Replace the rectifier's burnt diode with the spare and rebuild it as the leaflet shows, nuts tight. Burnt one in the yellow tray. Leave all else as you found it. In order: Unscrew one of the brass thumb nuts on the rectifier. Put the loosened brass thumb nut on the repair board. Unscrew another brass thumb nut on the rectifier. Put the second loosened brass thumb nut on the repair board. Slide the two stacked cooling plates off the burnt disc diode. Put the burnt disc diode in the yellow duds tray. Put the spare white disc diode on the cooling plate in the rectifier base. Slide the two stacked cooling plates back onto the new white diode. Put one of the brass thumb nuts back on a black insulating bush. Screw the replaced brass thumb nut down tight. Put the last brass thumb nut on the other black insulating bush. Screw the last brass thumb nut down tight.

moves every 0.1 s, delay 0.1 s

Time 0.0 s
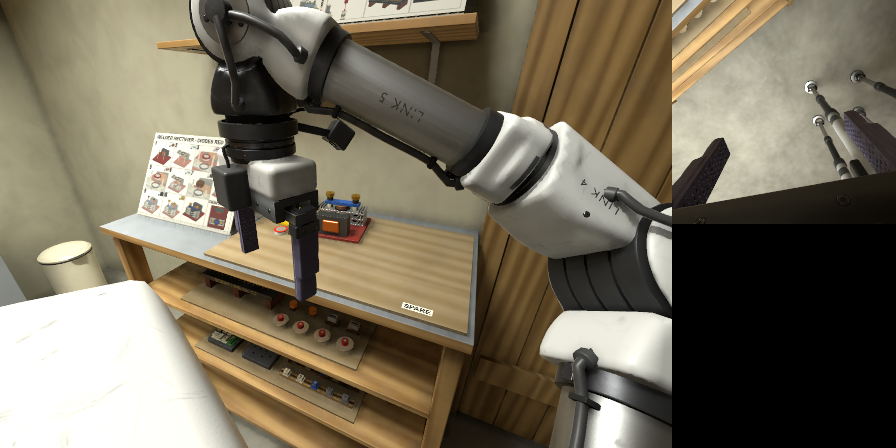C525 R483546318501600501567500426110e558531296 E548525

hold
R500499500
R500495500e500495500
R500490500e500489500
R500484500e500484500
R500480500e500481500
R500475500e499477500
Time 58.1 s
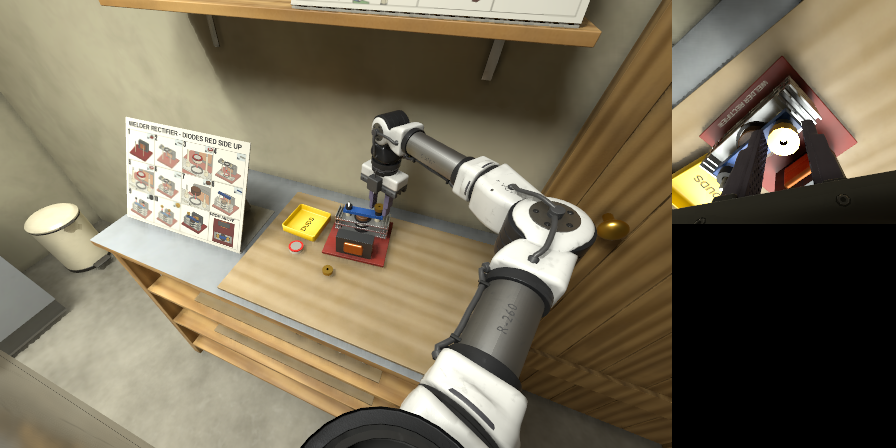C544 R532629395500600500561500420034e568569313 E523544

R500500500500564500500
R500500500500564500500
R500499500500564500500
R500500500500563500500
R500500500500563500500
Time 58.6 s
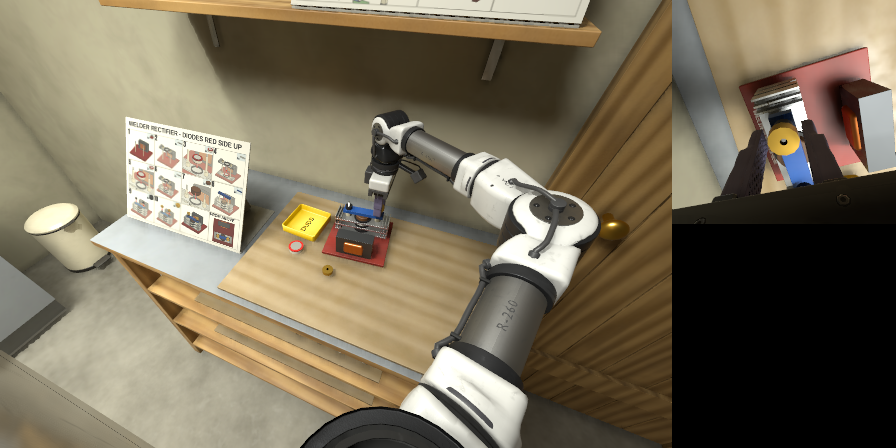C544 R532629395500600500455500411034e568566313 E523544

R500500500500564500500
R500499500500564500500
R500500500500564500500
R500500500500563500500
R500500500500563500500
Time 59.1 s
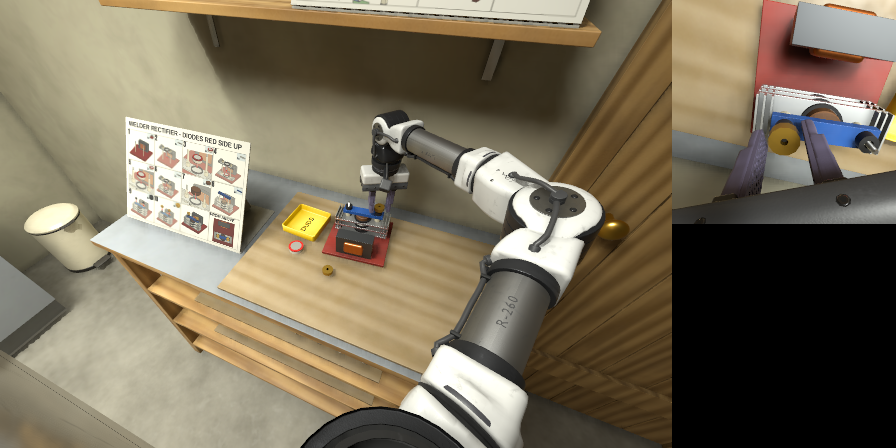C544 R532629395500600500400500502034e567563313 E523544

R500500500500564500500
R500500500500564500500
R500500500500564500500
R500499500500564500500
R500500500500563501500
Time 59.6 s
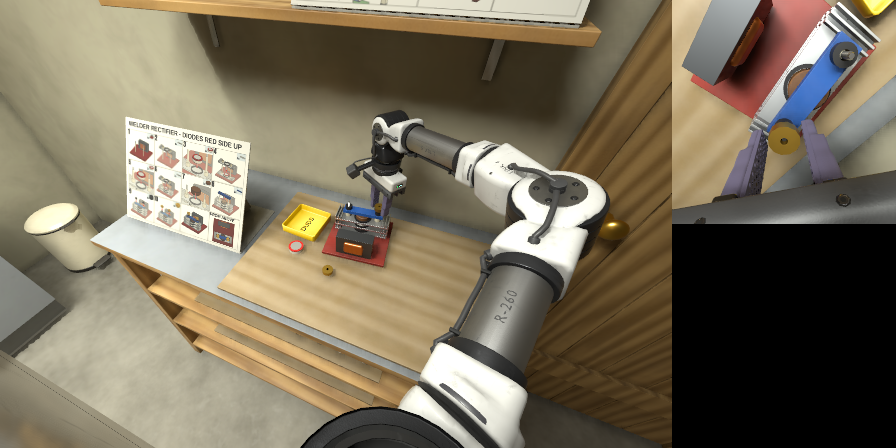C544 R532629395500600500458500591034e566559312 E523544

R500500500500562501500
R500500500499555500500
R499500500499545500466
R500500500500526500500
R501500500500510500500
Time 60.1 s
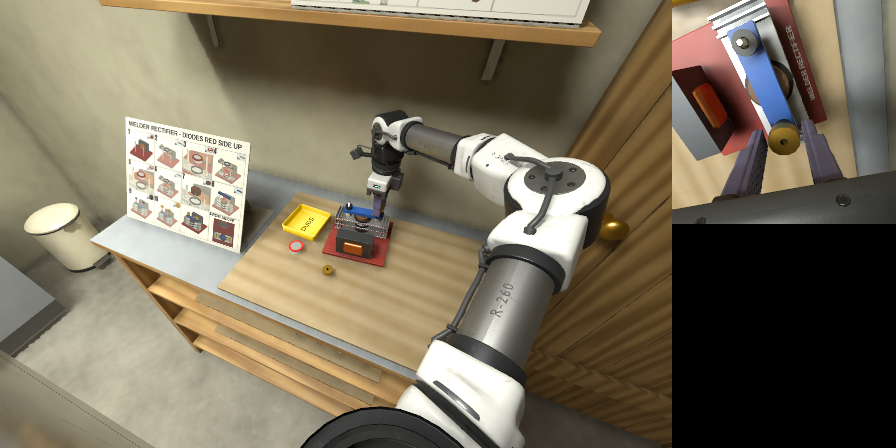C544 R532629395500600500548500588034e564554313 E523544

hold
R500500500500500500500
hold
R500500500500497500500
R500500500500484500500
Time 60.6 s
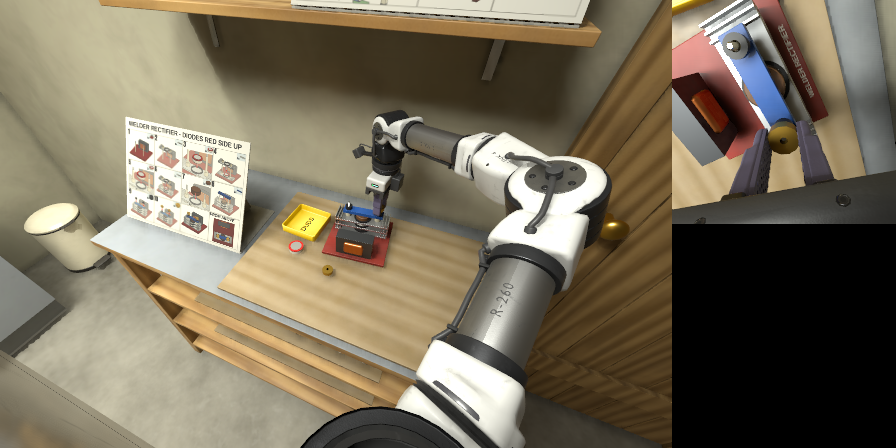C544 R533629395500600500551500586025e564554312 E523544

R500500500500468500500
R500500500501452500500
R500500500501442500500
R500500500501437500500
R500500500501436500500
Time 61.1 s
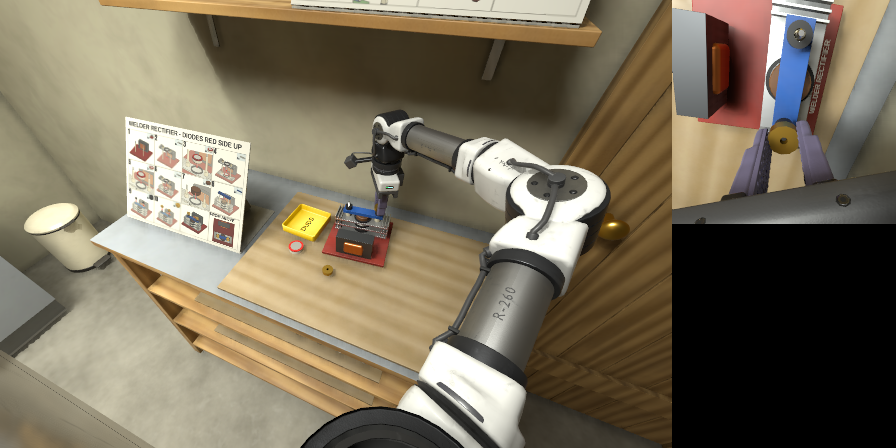C544 R533629395500600500481500598025e565557312 E523544

R500500500501436500500
R500500499501436500500
R500500499501436500500
R500500499501436500500
R500500499500437500500
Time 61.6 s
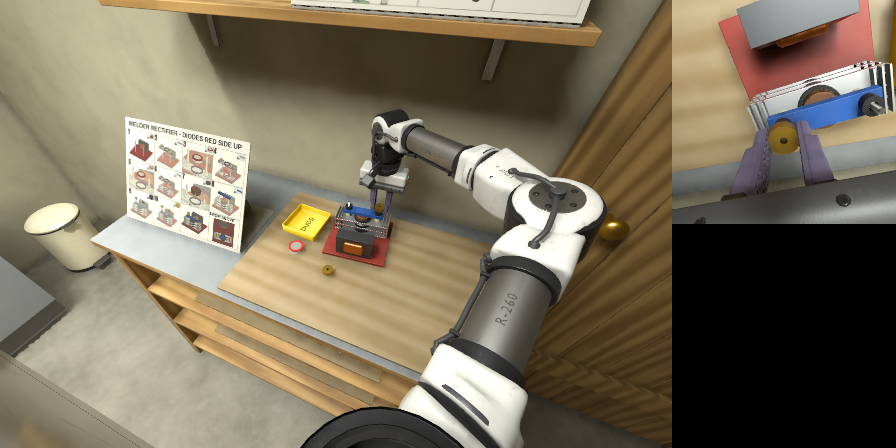C544 R532629395500600500403500526025e567561312 E523544

R500500499500437500500
R500500499500436500500
R500500499500436500500
R501500499500436500500
R501500499500436500500
